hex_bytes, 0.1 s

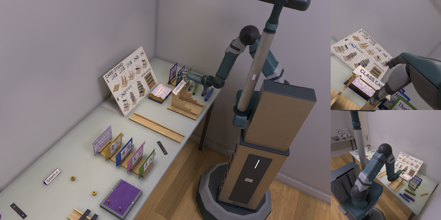R 191 1103 1407, -54 79 29, -69 -62 38, 96, tips 15 -11 123, 21 103 125, 4 104 125. Base. Camera 1279, 5 69 72, 100 -7 0

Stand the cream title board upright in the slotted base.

7FA83681294680580634A8008297F88008008008007E37FC800800800
